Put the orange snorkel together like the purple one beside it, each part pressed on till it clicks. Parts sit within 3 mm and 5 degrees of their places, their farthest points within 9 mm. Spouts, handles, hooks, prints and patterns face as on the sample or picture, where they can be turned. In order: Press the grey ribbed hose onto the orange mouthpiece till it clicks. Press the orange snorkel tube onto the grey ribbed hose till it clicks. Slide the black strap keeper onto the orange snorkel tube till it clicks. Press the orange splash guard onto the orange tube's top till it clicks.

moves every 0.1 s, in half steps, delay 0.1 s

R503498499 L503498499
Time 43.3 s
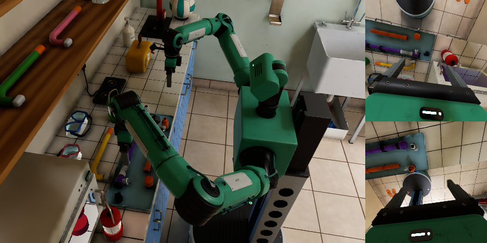C543 R495721555501600500512500599110e557681623 L462711430500600500488500401110e518669356

R496504499500498500500 L503502503499496502500
R489512496500496500492 L504510508501492503500
R472526495500492500500 L505522517501482504500
R455538490499488502477 L508532526499472508500
R441552488499486502500 L510542537500464511500
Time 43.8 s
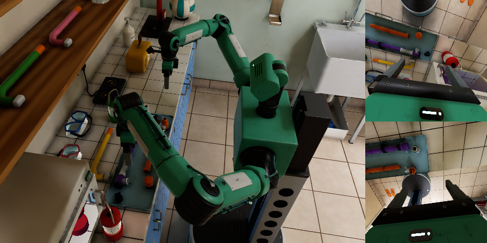C543 R490725554501600500507500600091e554681622 L463714433497600500499499400110e517669357

R431560486500484500478e445512475 L510550544500458513494e491486525
R426564487502484501500e440512471 L512556544498454512500e487478536
R427562485501484503496e440518471 L514556545495452513485
R437560486499488502500e448522473 L514556545495452513500
R451556489499490502500e457522477 L514556545495454513479
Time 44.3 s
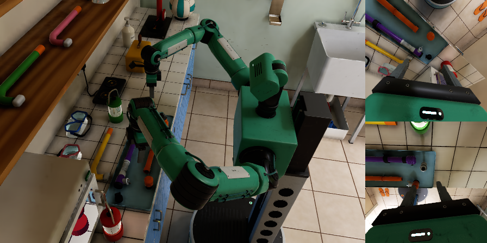C543 R471743551501600500493500600054e539685616 L465729445487599493540499408089e515664364

R467550493499492502500 L514556545493452513500
R485542495 L514556545494452511487
R496530499 L515558543492452510500
R500518500 L515556543490452509497
R503508499 L515552541488452509500e471492602
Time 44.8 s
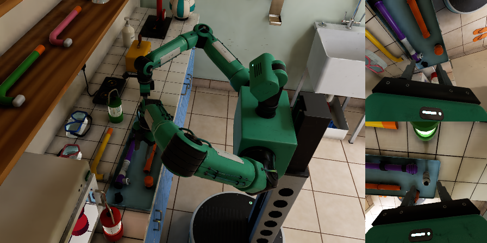C543 R464755549500600500488500599054e532691612 L468746457483596478577499436052e508658385

L514550539489454507500e473498601
L513550536490454505500e473510594
L512550534490456505500
L512548527492464506500
L510548520492472504500
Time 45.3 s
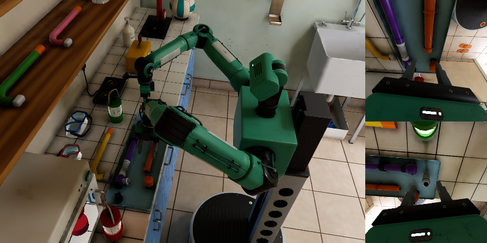C543 R464756549500600500488500599054e532691613 L471760468490592462597500474052e501659412

L506544513496482501500
L504538506500490500500
L504528501
L503518497500500500500
L501508496
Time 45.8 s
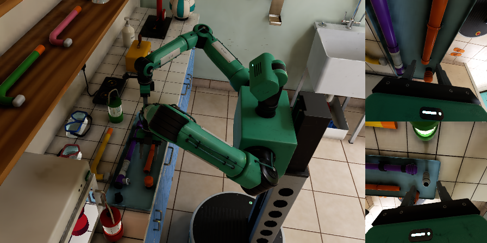C543 R464755549500600500488500599054e532691613 L473771471494591458599500486052e496665421

L501502498
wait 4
R503498497 L503498497
R504498495 L504498495
hold
hold
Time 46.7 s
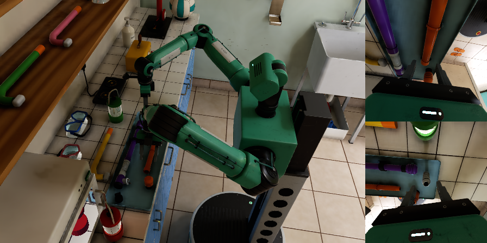C543 R464756549500600500488500599054e532691613 L473772471494591458599500486052e496665422

hold
R503502499 L501504498
R505508498 L501510498e497506509
R507520498 L501522498
R507530498 L501532498
R503538497 L501536498
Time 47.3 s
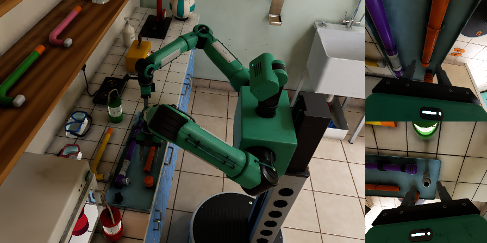C543 R465758549500600500488500599054e532692613 L473775471494591458599500486052e495666423

R501540498 L501534496
R503538499 L501524496
R503532499e492510497 L503514499
R503522499
R503512497
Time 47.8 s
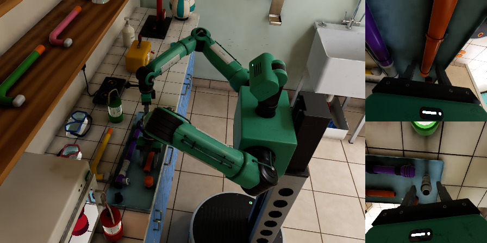C543 R465769549500600500488501599054e531696613 L472783471494591458599500486052e492671425

hold
hold
R501496498502500501460 L501498498500500500460
R501496498502500501460 L501498498500500500460
R501498496500500500460 L503500497500500500460
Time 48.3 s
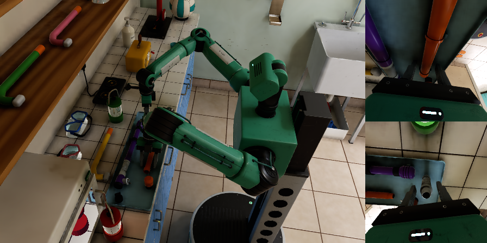C543 R465771549500600500488500599046e530697613 L472783471494591458599500486040e492671425

R503498497500500500472
R503498499
hold
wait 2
R501490496 L503492497
R503482497 L501482496502500501500
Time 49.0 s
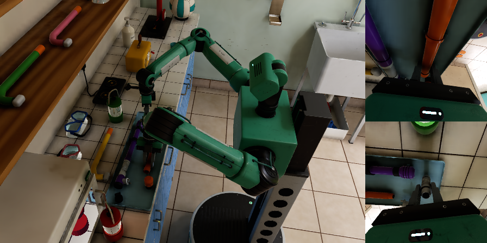C543 R465771549500600500488500599027e530697613 L473783471494591458599500486022e492671425

R512466496 L500470494508498501500
R522454493 L500458489516496497500
R534440487 L498448482527496497500e514478418
R547432480500500500500 L498444476535494497500e519480390
R557430471 L497442473544492496500e523494368
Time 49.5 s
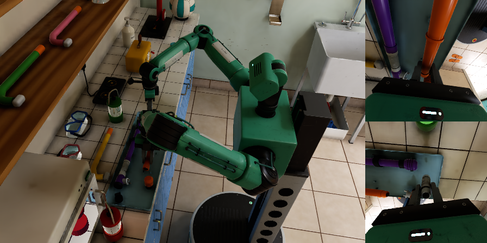C543 R471759547500600500488500599027e534693614 L472772468496596472599500489022e495666413

R564434463498500499500 L493444470548492496500
R561442458e513468494 L492442468550492496500
R556454456e508468490 L495440466550492496500
R545474463e500480489 L495438465549492498500
R535494472e496492494 L496438463549492498500
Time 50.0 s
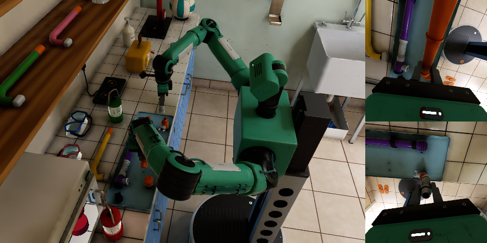C543 R485744538499600499488501599027e539684615 L470758461500599513600500496022e505669373

R520512484e491502495 L498436463551492499500
R511522493e494508500 L498438463551492501500
R505520498 L498438463550492503500
R502514501 L498438463550492503500
L498440463550494503500
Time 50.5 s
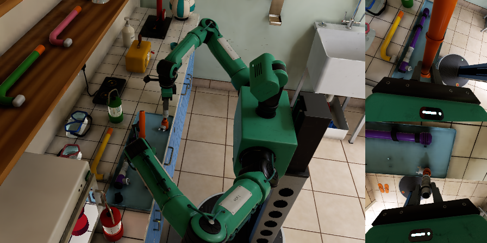C543 R490747534500600499488501599027e538684614 L469739449496578562600501505022e522687341

L499442466548494502500
L500448470544494503500
L500456475537494504500
L502468484527496503500
L501478490516498502500
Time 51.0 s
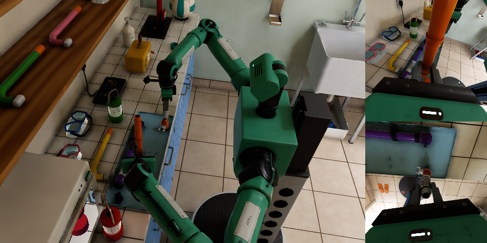C543 R490748534500600499488501599027e538685614 L468725440490547587599500511022e537706326

L501490496
L502496501502498501500
hold
hold
hold
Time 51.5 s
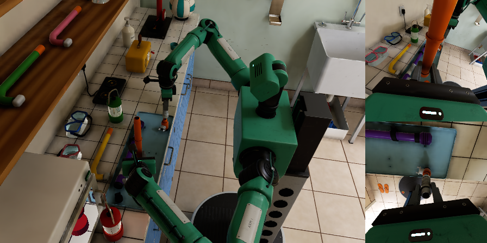C543 R490748534500600499488501599027e538685614 L468724439488543590599500513022e540708324

hold
R501500503 L503498503
R502500505 L502498505
hold
L503498503
L504498501
hold
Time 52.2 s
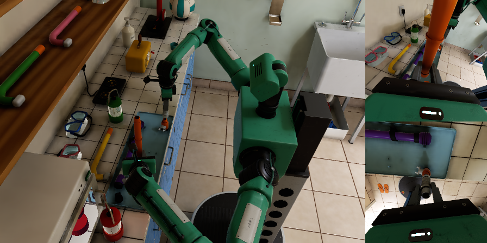C543 R490748535500600499488501599027e538685614 L468724440488543590599500513022e539708324

hold
R502500501
R500504500
R499508502
R499508502
R500508500
R502510501
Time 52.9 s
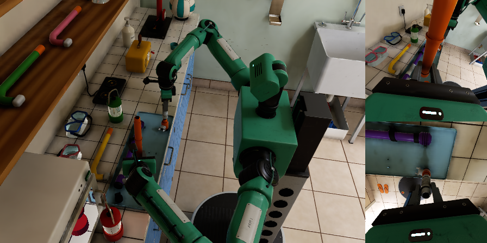C543 R490750535500600499488501599027e538686614 L468724440488543590599500513022e539708324

R502510501
R502510501
R502510501
R504510501
R504508501
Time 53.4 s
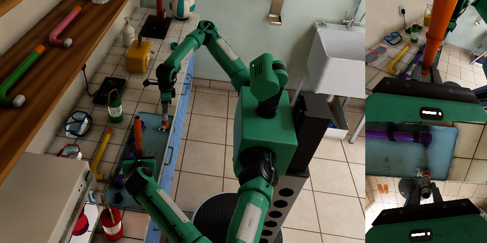C543 R489753534500600499488501599027e537687614 L468724440488543590599500513022e539708324

R501508503
R501510503
R502510501
R502508501
R502508501
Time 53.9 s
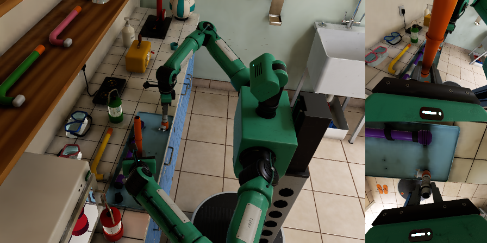C543 R490756535500600499488501599027e536688615 L468724440488543590599500513022e539708324

R502510501
R502514501e496502499
R502518501e495502496
R502524501
R501528503
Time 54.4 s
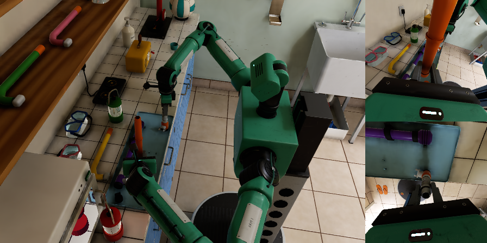C543 R490756534500600500488500599027e536688614 L468724440488543590599500513022e539708324

R501532503
R501538503
R499500502500500500500
R501498503499500497500
hold
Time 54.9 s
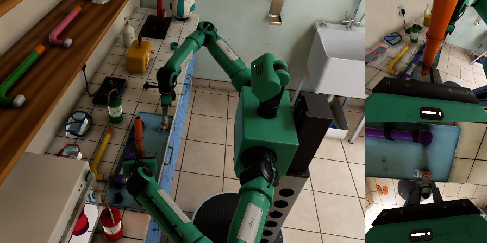C543 R489757534499600500488500599027e536688614 L468724440488543590599500513022e539708324

hold
hold
hold
R504500501
R504498501
R504492501
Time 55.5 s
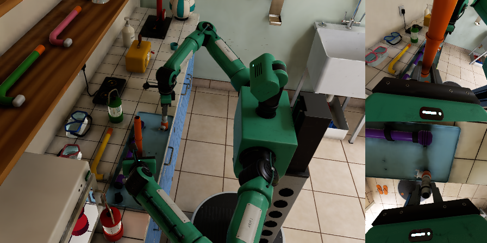C543 R489757534499600499488501599027e536688614 L468724440488543590599500513022e539708324

R501482498
R492470493500506500500
R481462487500514500500
R471460473500522500500e476472466
R467464455499528502500e466468452
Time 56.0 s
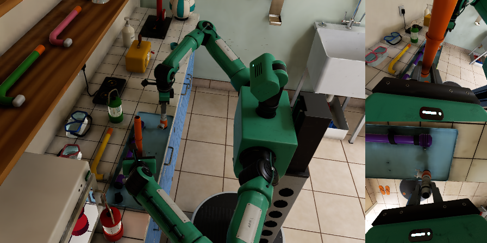C543 R487751533500600499493501600027e535686612 L468724440488543590599500513022e539708324

R467472438499534502500e457470441
R472480422500536500500e452472432
R480488411498534499500e450474425
R488494407499532502500e453476422
R492498408499532502500e456480419
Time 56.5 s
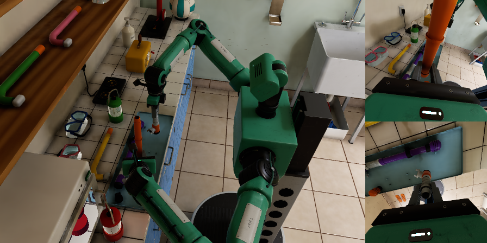C543 R478745514501600499525500597027e523677595 L468724440488543590599500513022e539708324

R494500409497536501500e461484418
R494504415497538501500e468486423
R495508424499540502500e471488424
R498514434499542502500e477492433
R499520442497540501500e481498440
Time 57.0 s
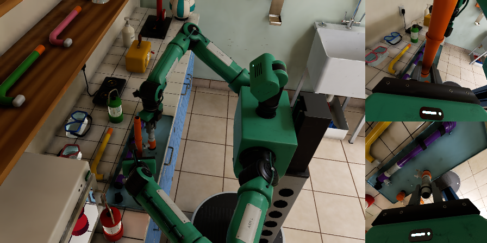C543 R476746490500600500557500582027e514672573 L468724440488543590599500513022e539708324

R499524455498532499500e483502452
R500526470498522499500
R502528484499512502500
R502528494499506502500
R503522499
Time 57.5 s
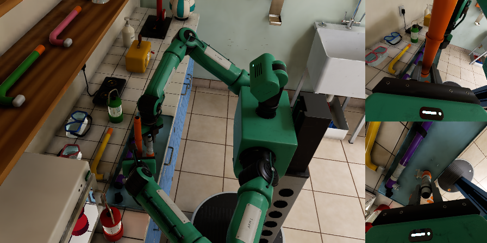C543 R475752478500600499576501565027e510672562 L468724440488543590599500513022e539708324

R504514501
R504508501
hold
R501502503
hold
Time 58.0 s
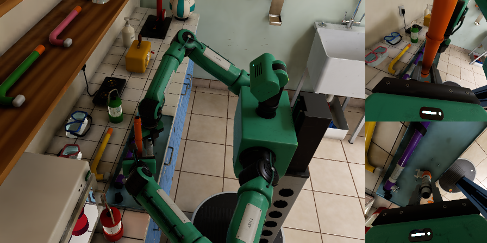C543 R475757478499600499577501564027e508673561 L468724440488543590599500513022e539708324

hold
R501498503
hold
hold
hold
hold
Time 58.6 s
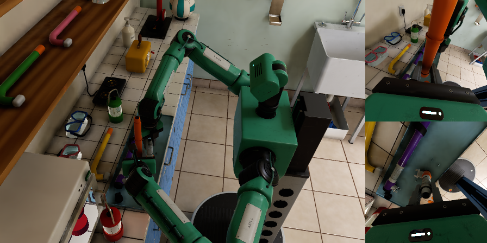C543 R475757478499600499577501564027e508674561 L468724440488543590599500513022e539708324

R502498501500500500532
hold
hold
hold
R503496503
R503490503
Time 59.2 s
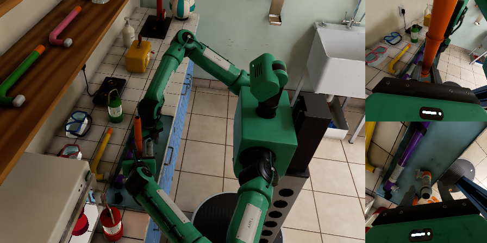C543 R475757478500600499577501564059e508674561 L468724440488543590599500513022e539708324

R503476503
R501460503
R494450506
R482446515
R477450530 L504500508
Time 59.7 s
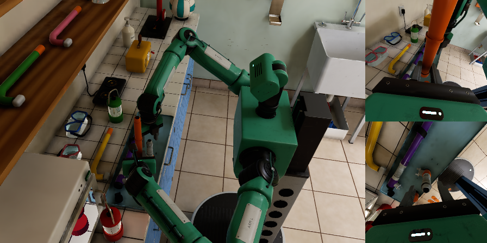C543 R474749478499600499577501564059e510671562 L468724440488543590599500513022e539708324

R478466550e513494530 L505500521
R488488570e518498546 L510500539
R504508584 L513502560
R519526591 L515502577
R529538593 L516502593
